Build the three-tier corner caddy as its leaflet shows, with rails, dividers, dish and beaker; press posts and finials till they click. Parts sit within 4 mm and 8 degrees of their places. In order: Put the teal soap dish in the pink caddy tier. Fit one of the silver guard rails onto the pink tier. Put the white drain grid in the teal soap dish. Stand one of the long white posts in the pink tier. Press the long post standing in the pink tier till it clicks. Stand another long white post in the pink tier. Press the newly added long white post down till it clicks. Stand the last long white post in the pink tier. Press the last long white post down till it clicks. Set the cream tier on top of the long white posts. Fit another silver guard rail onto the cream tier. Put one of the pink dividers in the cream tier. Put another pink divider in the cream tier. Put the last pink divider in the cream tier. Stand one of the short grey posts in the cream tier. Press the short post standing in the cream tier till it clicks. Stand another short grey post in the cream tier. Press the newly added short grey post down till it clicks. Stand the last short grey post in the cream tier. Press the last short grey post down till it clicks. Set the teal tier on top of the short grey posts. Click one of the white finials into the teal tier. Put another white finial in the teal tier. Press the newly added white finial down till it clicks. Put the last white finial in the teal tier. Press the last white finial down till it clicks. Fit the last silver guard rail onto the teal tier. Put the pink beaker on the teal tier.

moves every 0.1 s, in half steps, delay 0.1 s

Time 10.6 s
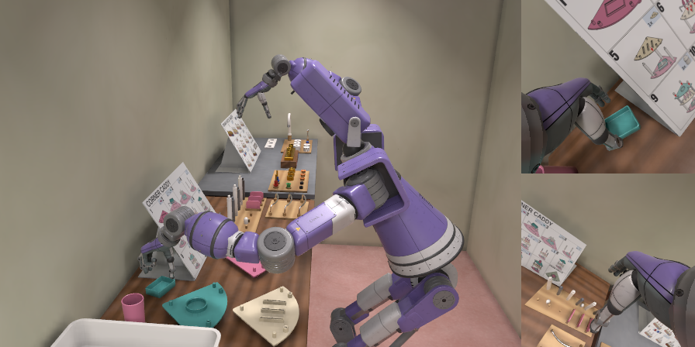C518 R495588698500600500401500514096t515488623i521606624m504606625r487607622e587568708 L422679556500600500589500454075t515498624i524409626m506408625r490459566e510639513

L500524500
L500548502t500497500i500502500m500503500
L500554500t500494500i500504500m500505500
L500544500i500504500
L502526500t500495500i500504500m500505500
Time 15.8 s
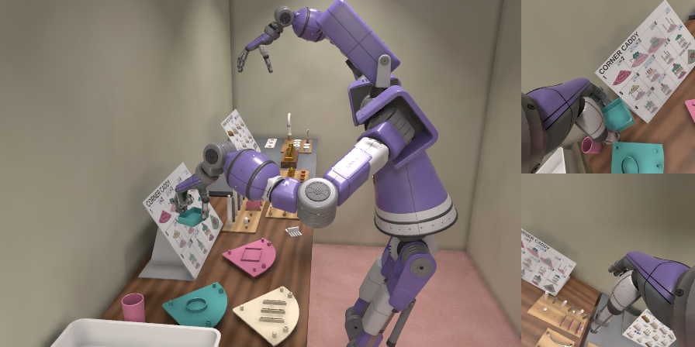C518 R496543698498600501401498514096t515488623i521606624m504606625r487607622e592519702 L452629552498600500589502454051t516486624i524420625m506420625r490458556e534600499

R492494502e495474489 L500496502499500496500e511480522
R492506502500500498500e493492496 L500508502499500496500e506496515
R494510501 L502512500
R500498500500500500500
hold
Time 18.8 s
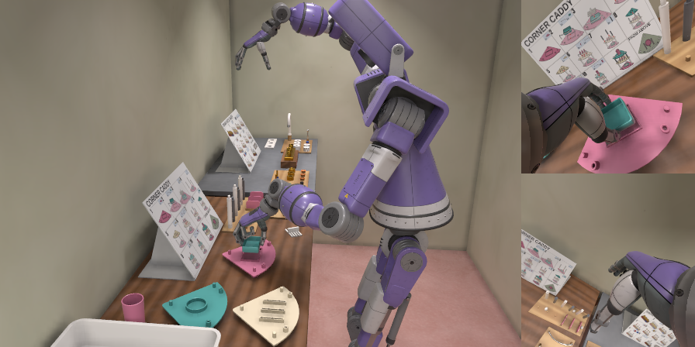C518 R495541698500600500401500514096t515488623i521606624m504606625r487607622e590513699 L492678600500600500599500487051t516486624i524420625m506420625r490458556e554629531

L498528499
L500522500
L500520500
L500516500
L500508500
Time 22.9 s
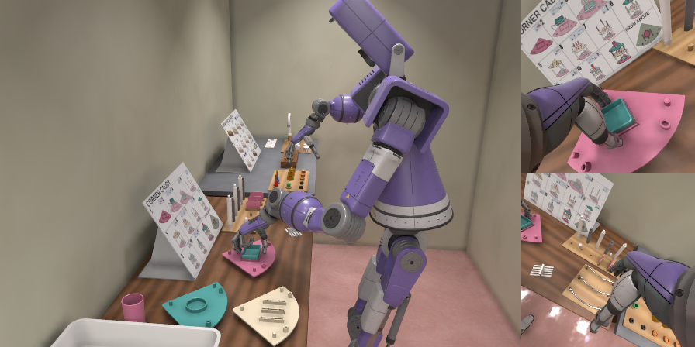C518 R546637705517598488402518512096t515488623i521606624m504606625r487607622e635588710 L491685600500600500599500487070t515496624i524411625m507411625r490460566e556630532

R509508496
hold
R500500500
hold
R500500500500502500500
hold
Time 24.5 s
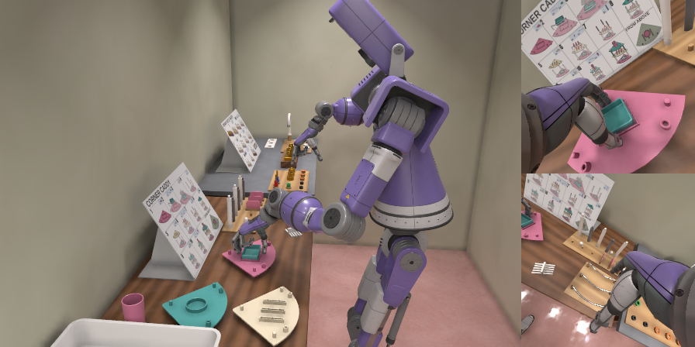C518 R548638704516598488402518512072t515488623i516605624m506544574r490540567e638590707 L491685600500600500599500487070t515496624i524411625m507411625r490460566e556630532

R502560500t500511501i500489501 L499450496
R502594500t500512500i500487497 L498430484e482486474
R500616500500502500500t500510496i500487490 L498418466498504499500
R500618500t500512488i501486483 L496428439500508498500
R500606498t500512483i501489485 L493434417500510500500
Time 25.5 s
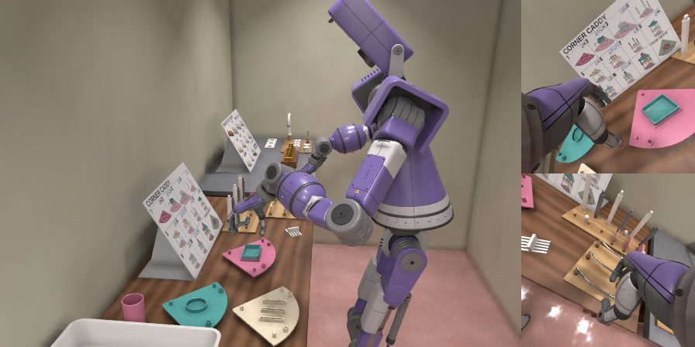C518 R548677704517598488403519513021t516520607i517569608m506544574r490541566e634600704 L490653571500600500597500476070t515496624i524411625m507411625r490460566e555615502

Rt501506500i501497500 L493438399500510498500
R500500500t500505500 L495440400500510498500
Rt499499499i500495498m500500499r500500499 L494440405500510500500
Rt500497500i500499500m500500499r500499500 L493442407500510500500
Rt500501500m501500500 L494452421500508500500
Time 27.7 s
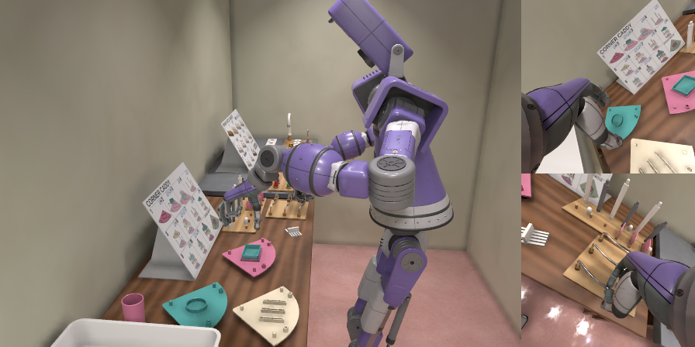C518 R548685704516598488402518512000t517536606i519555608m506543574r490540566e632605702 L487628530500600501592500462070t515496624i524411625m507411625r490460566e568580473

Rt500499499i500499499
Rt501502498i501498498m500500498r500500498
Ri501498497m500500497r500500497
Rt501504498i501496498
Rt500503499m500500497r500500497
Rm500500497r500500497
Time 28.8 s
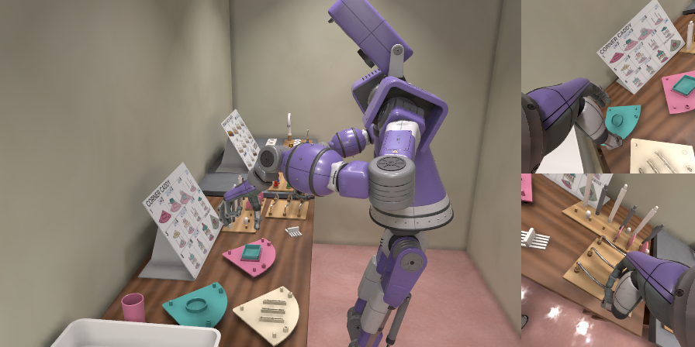C518 R548680704516598488402518512000t518537606i520553608m506544567r490540560e633602703 L487628530500600501592500462070t515496624i524411625m507411625r490460566e568580473

R489444472m500501498r500501498
R481464445500498498500
R472488422
R463500404500500498500
R459506393499500496500
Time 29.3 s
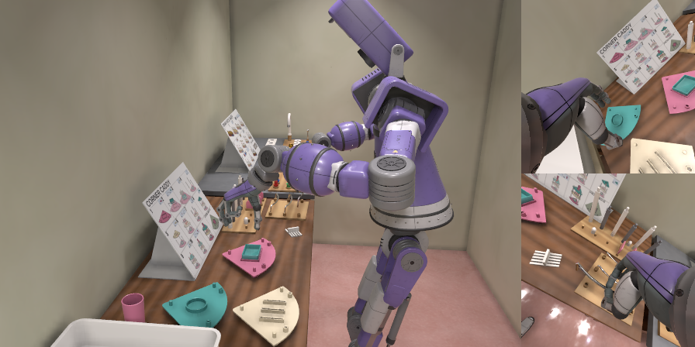C518 R543669689517598489402519511000t518537606i520553608m506545565r490541557e629604703 L487628530500600500592500462070t515496624i524411625m507411625r490460566e568580473

R457506385
R456504381500498498500
R456504381
R457506385498498499500
R459506384
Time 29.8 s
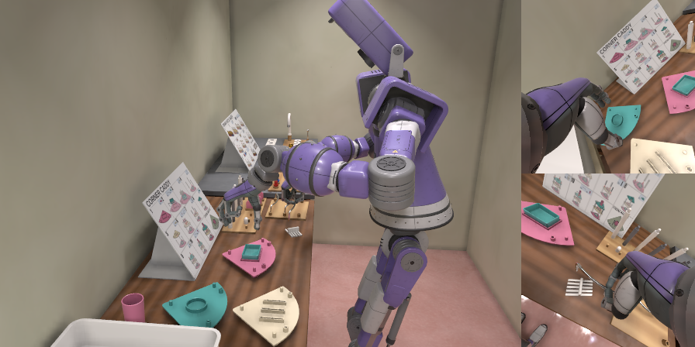C518 R531671657520597488403521511000t518537606i520553608m506545565r490541557e612624689 L487628530500600500592500462070t515496624i524411625m507411625r490460566e568580473

R459506384500498498500
R459504384499498496500
R457504387
R456506383500500498500
R459506386500500498500
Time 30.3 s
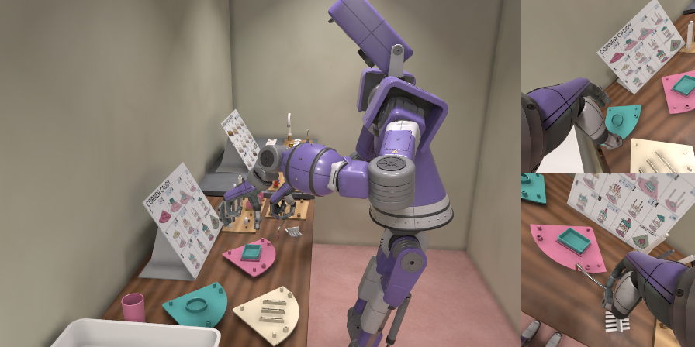C518 R520672629523597488403524509000t518537606i520553608m506545565r490541557e597634671 L487628530500600500592500462070t515496624i524411625m507411625r490460566e568580473

R462504388500498498500e434504427
R464502398e426488454
R472502424e439484475
R481502453e465490481
R493502477
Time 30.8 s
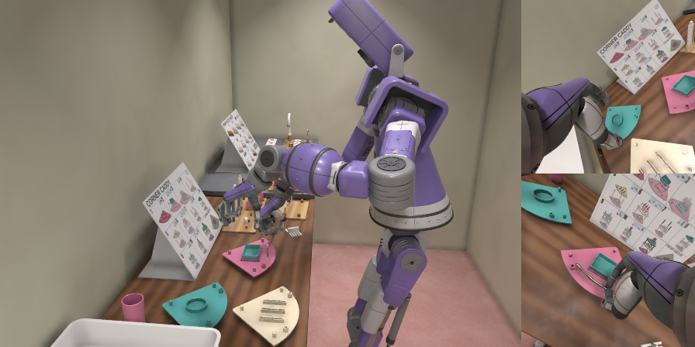C518 R510674600524596489404525509000t518537606i520553608m506545565r490541557e577634653 L487628530500600500592500462070t515496624i524411625m507411625r490460566e568580473

hold
hold
hold
hold
R499504502495506497500
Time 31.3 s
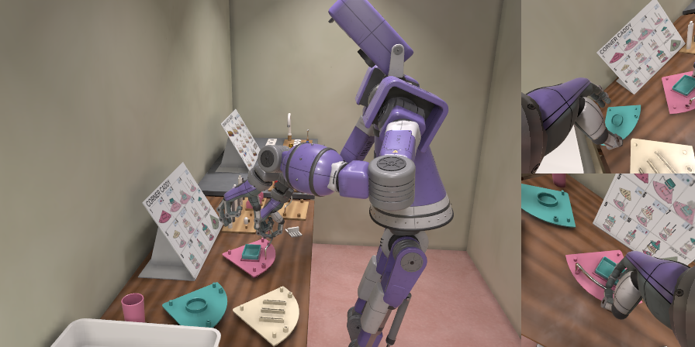C518 R509674598524596488404525509000t518537606i520553608m506545565r490541557e577634653 L487628530500600501592500462070t515496624i524411625m507411625r490460566e568580473

R497508503493510496500
R497510503495508497500
R498514500
R500520500
R502524500
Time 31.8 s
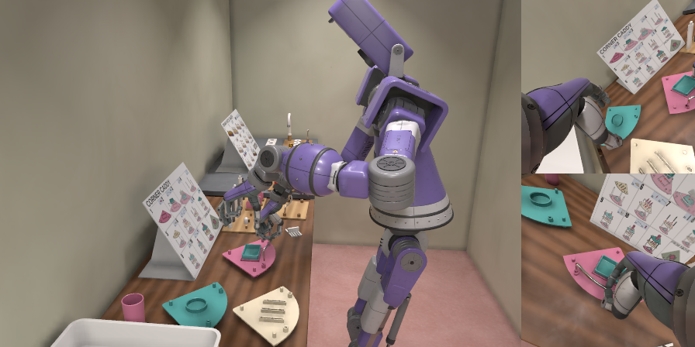C518 R509677598526595483405528513000t518537606i520553608m506545565r490541557e578634652 L487628530500600500592500462070t515496624i524411625m507411625r490460566e568580473

R500524500
R500520500
hold
hold
R500500500
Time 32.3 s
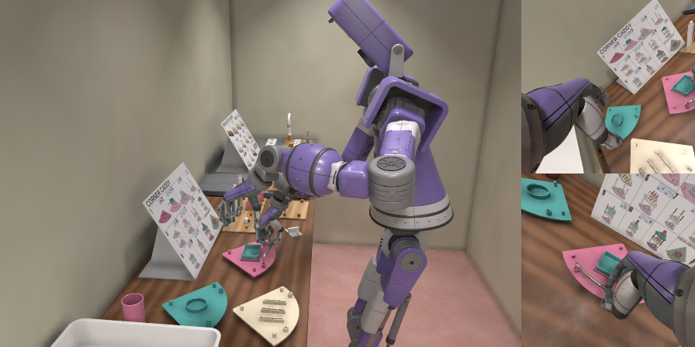C518 R509681598525595483405528513000t518537606i520553608m506545565r490541557e579635651 L487628530500600501592500462070t515496624i524411625m507411625r490460566e568580473

hold
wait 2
Rt500501500i500498499
R500498500t500499500i500499500
Ri500501500
Rt500498500i500502500
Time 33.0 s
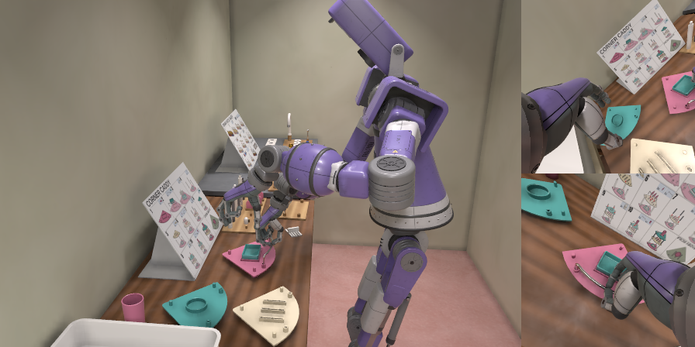C518 R509681598525595483405528513000t518536606i519553608m506545565r490541557e579635651 L487628530500600501592500462070t515496624i524411625m507411625r490460566e568580473

Rt500497500i500503500
Rt500494501i499509500m500499503r500499503
Rm500499506r500499505
Rt500497500i499506500m500500506r500499506
R500498500m500500506r500500505
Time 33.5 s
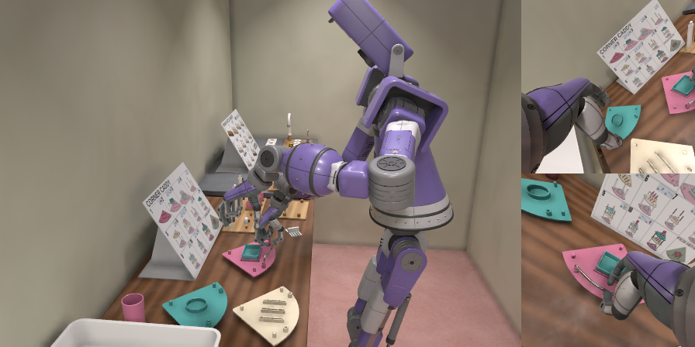C518 R509681598525595483405528513007t518531606i519562608m506544570r490540562e579635651 L487628530500600501592500462070t515496624i524411625m507411625r490460566e568580473

R500486500i499501500m500500504r500500504
R500472500
R500466500
R500470500m500500501
R500484500
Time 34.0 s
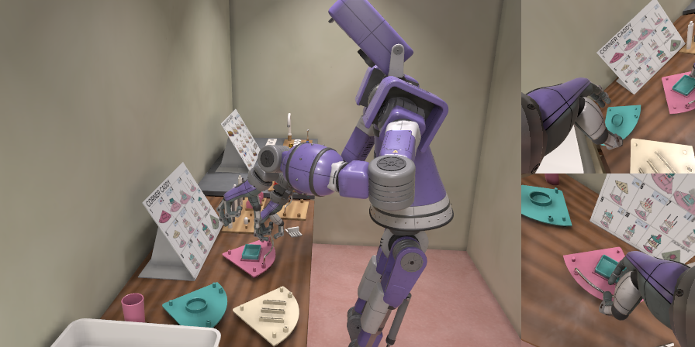C518 R509675598525595483405527513008t518531606i518563608m506544573r490540566e578635652 L487628530500600501592500462070t515496624i524411625m507411625r490460566e568580473

hold
R500498500
hold
hold
Rt500497505i500504506m499500505
Rt500486514i500517515m499504521
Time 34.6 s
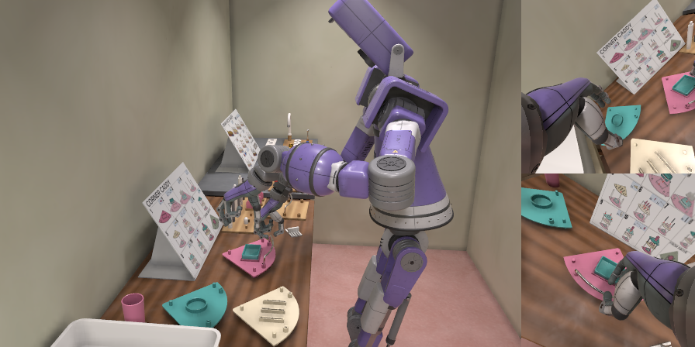C518 R509674598525595483405528513008t518531606i518563608m507543574r490540566e577634652 L487628530500600501592500462070t515496624i524411625m507411625r490460566e568580473

Rt501474518i502531517m498525542
Rt499464513i504535510m500549546
Rt499470504i506525501m500558529
Rt497482499m502542510
Ri503503499m501520500
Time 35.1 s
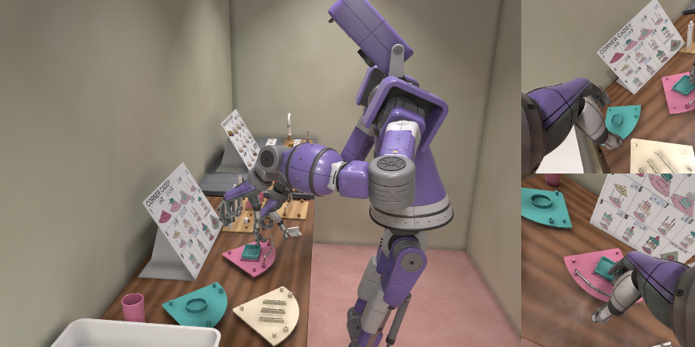C518 R509674598525595483405528513084t517495625i521603625m505586626r490540566e577634652 L487628530500600501592500462070t515496624i524411625m507411625r490460566e568580473

hold
hold
R500480502500498500500t500501501i500501500m500499500
R501460506500494502500t500504501i500498500m500498500e483488523
R507462521499478504500t500502501e489484548
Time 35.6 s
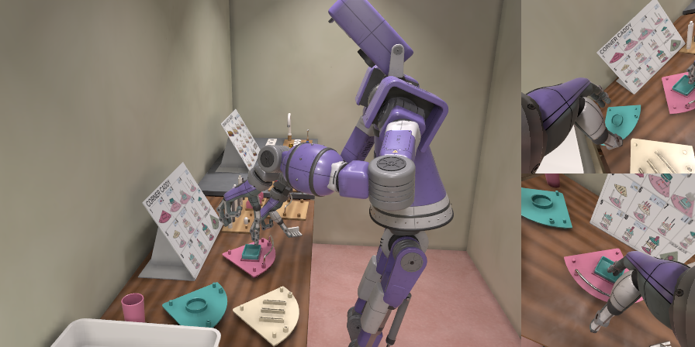C518 R509671599525595484405527512096t515488623i524604625m506605626r490540566e576633654 L487628530500600501592500462070t515496624i524411625m507411625r490460566e568580473

R515474538497460505500t500506501i500493500m500494500e503486567
R522490550496444507500t500510501i500489500m500489500
R526502558494434510500t500512500i500488500m500489500
R527508564493430512500t499511500i500488500m500489500
R528510565493428512500t499510500i500488500m500488500
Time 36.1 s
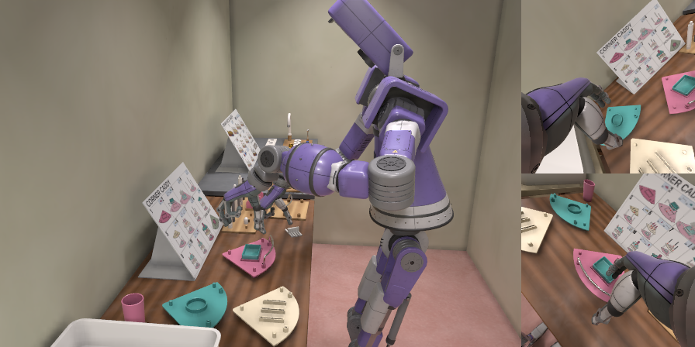C518 R514667609524597491406521473079t516500625i524591625m506595626r490540566e579629671 L487628530500600501592500462070t515496624i524411625m507411625r490460566e568580473

R528510567492426510500t500511500i500488500m500488500
R528508565494428510500t500511500i500488500m500488500
R528508565494428512500t500510500i500488500m500488500 L500500500
R528510567493428512500t500509500i500488500m500488500
R530510565492430510500t500509500i500495500m500488500
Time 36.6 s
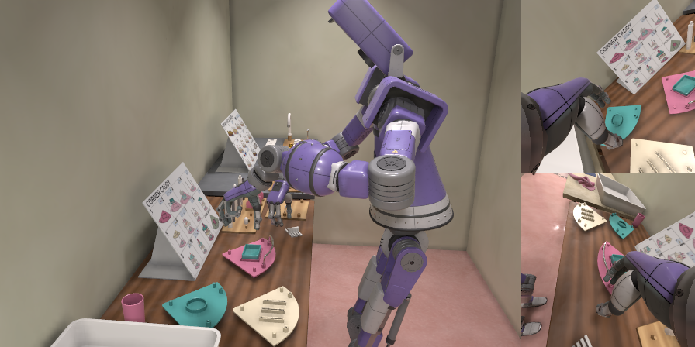C518 R522669629514599501450508414042t515517625i524571625m506575626r490540566e585615695 L487628530500600501592500462070t515496624i524411625m507411625r490460566e568580473

R530510565494430510500t500510500i500496500m500494500
R528510567494426510500t500500499m500499500
R527510564494430510500t500504499i500495500m500497499r500500499
R523516556496438509500t500502500i500499500m500498500r500500501
R519522545497452507500t500504500i500499500m500498500r500500501
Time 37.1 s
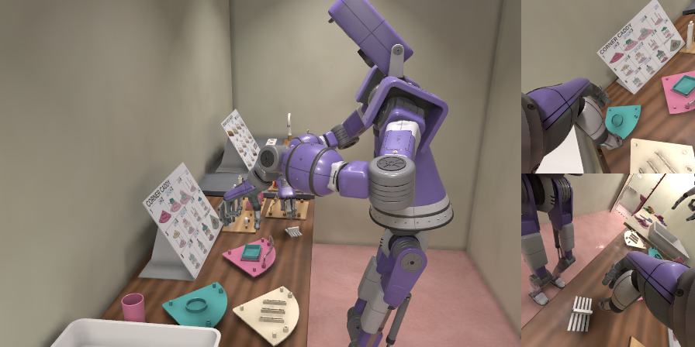C518 R529672647503600501514500401026t515524624i524564626m506566625r490540565e586610700 L487628530500600501592500462070t515496624i524411625m507411625r490460566e568580473

R513532528499470502500t501507499i500498499m500497499r500500498
R507536511500488500500t500501500i500501500m501500500r501500500
R500524502500496500500t500501500r500500501
Rr500500501
R500500500t500499500m500501500
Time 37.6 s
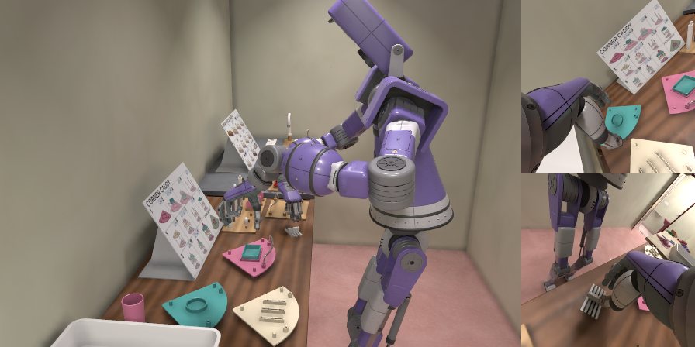C518 R531679652501600499533499406021t515529624i524565625m507565625r490540566e585611698 L487628530500600501592500462070t515496624i524411625m507411625r490460566e568580473

hold
hold
hold
R500526500
R500550500500502502500t500502500i500497500m500497500
R502552500t500504500i500495500m500495500
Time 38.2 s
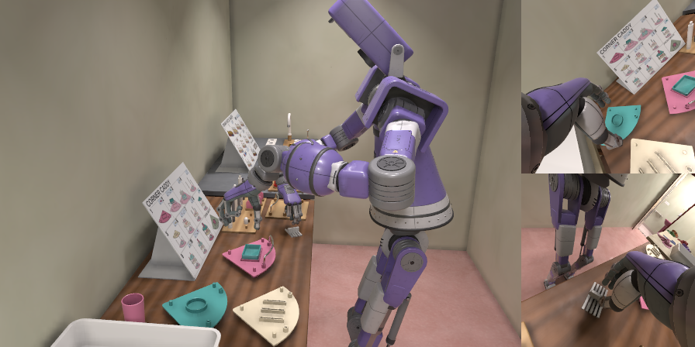C518 R531684652500600499532499405022t515528624i524565626m507565625r490540566e585613697 L487628530500600500592500462070t515496624i524411625m507411625r490460566e568580473

R500540502t500504500i500495500
R500524500502500500500t500504500i500494500m500495500
Rt500503500i500494500m500495500
R500500500t500503500i500494500m500495500
Rt500503500i500494500m500495500
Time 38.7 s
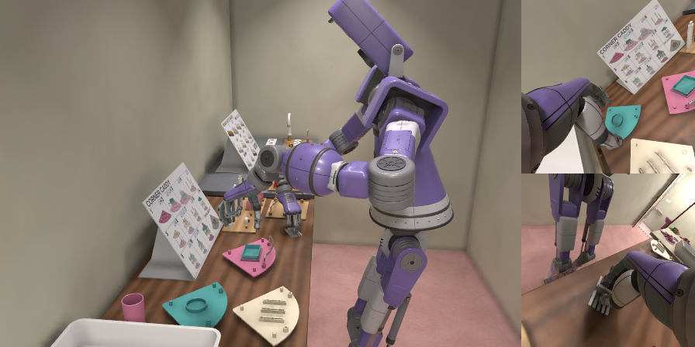C518 R531690652500600500532500405008t515534624i524556626m507557625r490540566e584615694 L487627530500600501592500462070t515496624i524411625m507411625r490460566e568580473

Rt500504500i500494500m500495500
Rm500495500
Rt500502499m500499499
Rt500506498i499496498m499498498r500500499
R500496500t501511496i498495497m499497497r500500497
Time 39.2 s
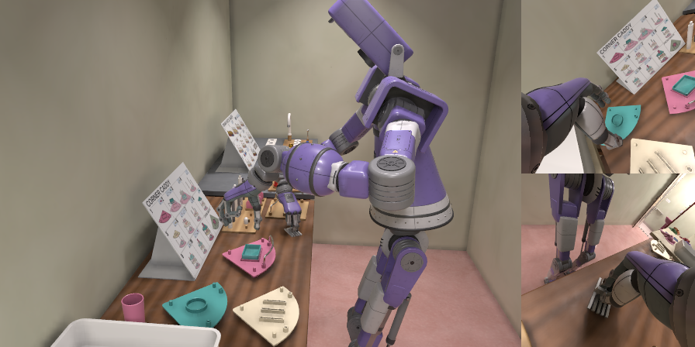C518 R531690652500600500532500405003t515535624i524552626m507554625r490540566e584615695 L487628530500600501592500462070t515496624i524411625m507411625r490460566e568580473

R500476500t501512496m499496497
R497452497t502512497i498495498m500495498r500500497
R486430483500504500500i499494498r500500497
R471416464500510500500i499493498
R451432440500516500500t501510497r500500497
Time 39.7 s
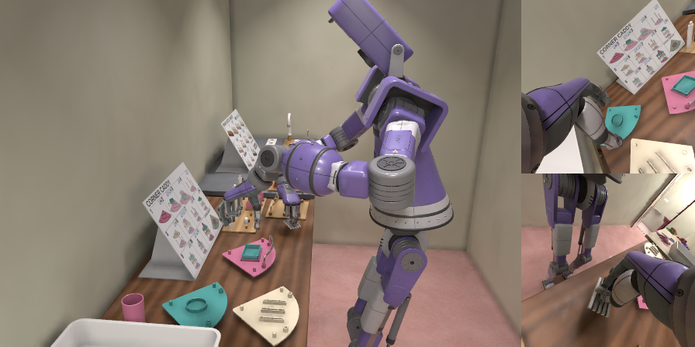C518 R529678649500600501530501405002t515537624i524553626m507554625r490540561e584612697 L487627530500600501592500462070t515496624i524411625m507411625r490460566e568580473

R438460418498520500500
R428474404498524500500m499494497r500501497
R424480403500526500500
R423482401500526500500
R423482401500526500500r500501498
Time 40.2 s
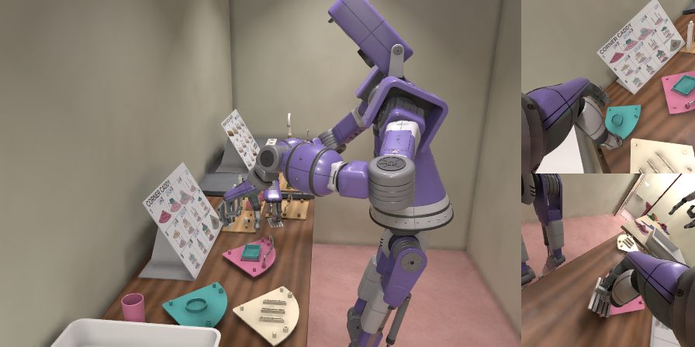C518 R511668625500600500509500400002t515536624i524552626m506554625r490541558e571615687 L487627530500600500592500462070t515496624i524411625m507411625r490460566e568580473

R429484408500524500500
R433490413499522502500
R444516429499518502500
R462544449500514502500
R479552472500508502500
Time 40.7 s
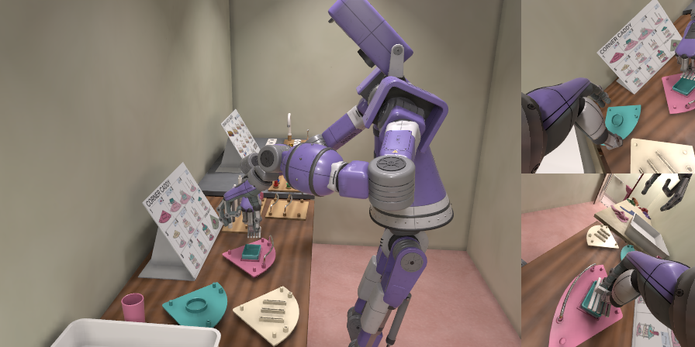C518 R492669601501600500488500401002t515536624i524552626m506554625r490542556e555617663 L487628530500600500592500462070t515496624i524411625m507411625r490460566e568580473

R492546492
R500528500
R502510501
hold
hold
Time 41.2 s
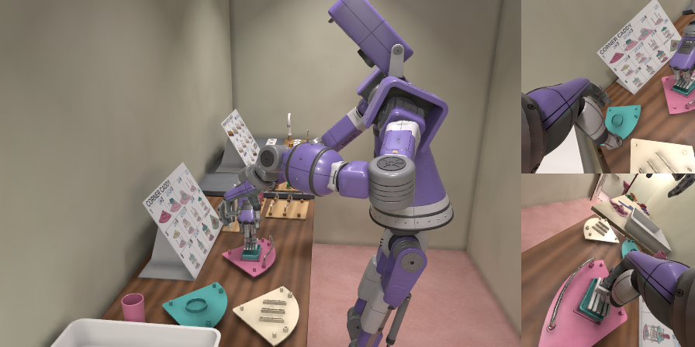C518 R491675600500600500487500401002t515536624i524552626m506554625r490542556e555618660 L487627530500600501592500462070t515496624i524411625m507411625r490460566e568580473

hold
R500506500498508499500
R501510498495516497500t502511496i497492497m500495498r500501500
R501512498495512497500
R500514500
R500518500
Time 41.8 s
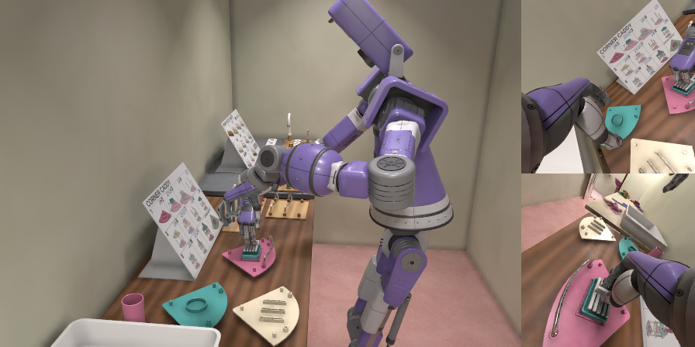C518 R492677600502600497479498402002t515536624i524552626m507554625r490543556e556619660 L487628530500600501592500462070t515496624i524411625m507411625r490460566e568580473

R502518500
R502520500
R500520500
R500518500
R500514500
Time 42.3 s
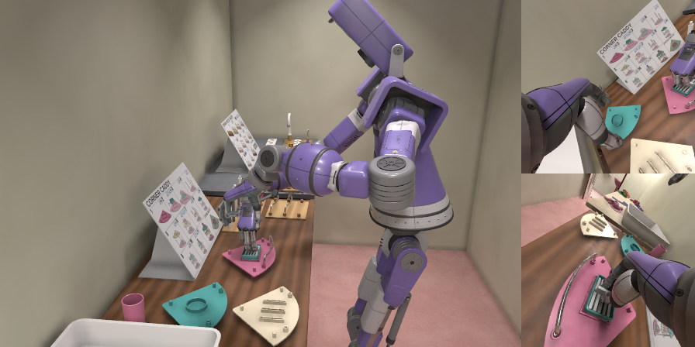C518 R492682600502600497479498402002t515536624i523552626m507553625r490543556e557620658 L487628530500600500592500462070t515496624i524411625m507411625r490460566e568580473

R500508500
hold
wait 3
R500500500t501506498i499497498m500498499
Rt500501500i500501500m500499500
Rt500499500m500501500
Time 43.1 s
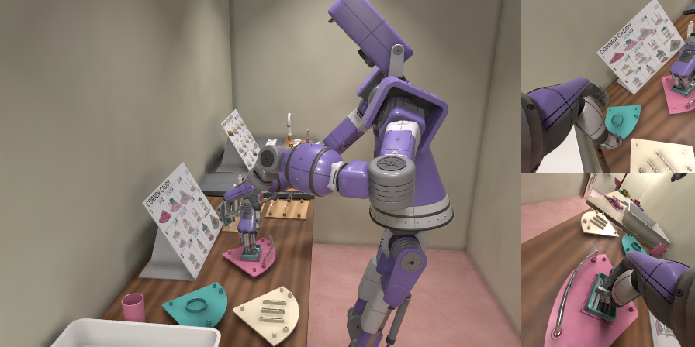C518 R492684600502600497479498402002t515536624i523552626m507553625r490543556e557621657 L487628530500600501592500462070t515496624i524411625m507411625r490460566e568580473

Rt500498500i500501500m500502500
Rt500498500i500502500m500503500
Rt500497500i500503500m500503500
Rt500494500i500510500m500508500r500498504
Rt500496500r500499505
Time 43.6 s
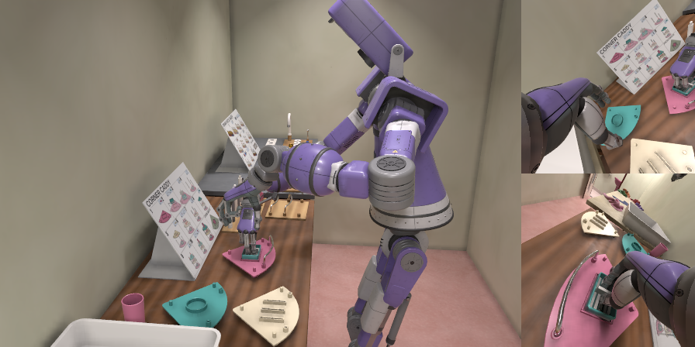C518 R492684600502600497479498402009t515532624i523555626m507557625r490543556e557621657 L487628530500600501592500462070t515496624i524411625m507411625r490460566e568580473

Rt500499500r500499505
R500496500r500499506
R500476500
R499452502r500499504
R492432518500504500500
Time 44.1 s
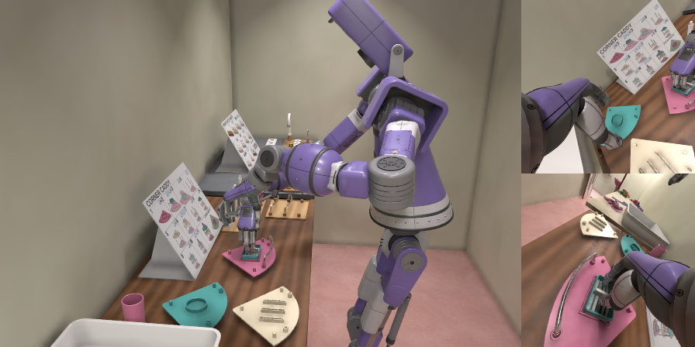C518 R492679600501600497479498402018t515530624i523564626m507563625r490541565e557620660 L487627530500600501592500462070t515496624i524411625m507411625r490460566e568580473

R486420538500508500500t500497500i500502500m500503500e494476546
R476432565502514500500t500493500i500507500m500507500e496472554
R469450587502518500500
R463456605500522500500
R458454610500524500500
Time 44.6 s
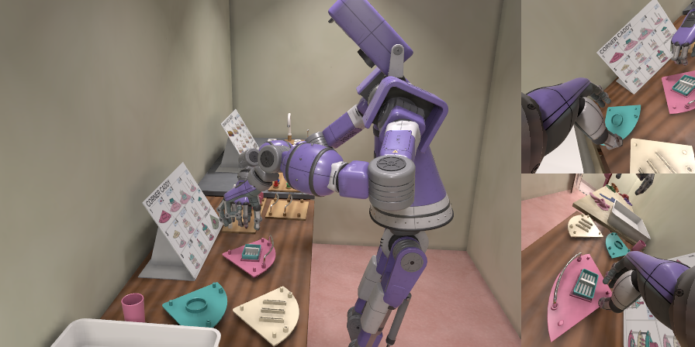C518 R485662619500600498465498406031t515524624i523570626m507570625r490540566e557613674 L487628530500600501592500462070t515496624i524411625m507411625r490460566e568580473

R458456612502524500500
R459456614502524500500
R460456612502524500500
R460458610502522501500
R466468592502520501500
